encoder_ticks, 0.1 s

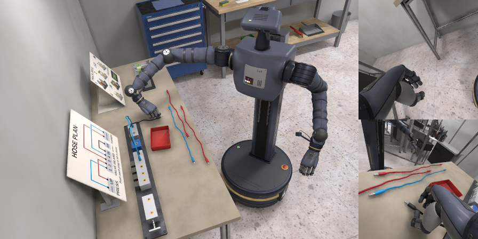R joints 96 67 -122 59 -39 88 77, 447 -493 885, -21 1 -98, 4 100 0, 11, tips 18 28 106, 17 66 107, 6 43 74, -10 41 66, -22 39 60. L joints -51 5 27 120 44 -41 -31, 201 363 659, 0 0 -100, -100 0 0, 15, tips 15 -32 124, 21 -62 125, 4 -62 126, -12 -63 122, -28 -65 109. Torso joints 671. Base. Camera 1255 518 1936, -53 -53 -66, -61 78 -13
3145,2807,658,2714,1607,3054,2929,11,18,28,106,17,66,107,6,43,74,-10,41,66,-22,39,60,1462,2110,2356,3418,2549,1580,1691,15,15,-32,124,21,-62,125,4,-62,126,-12,-63,122,-28,-65,109,671,0,0,2048

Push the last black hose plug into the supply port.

3144,2824,660,2734,1612,3022,2955,11,18,28,106,18,66,107,6,44,74,-10,41,65,-21,39,59,1462,2110,2356,3419,2550,1580,1691,15,15,-31,125,21,-62,125,4,-62,126,-13,-63,122,-28,-65,109,671,0,0,2048
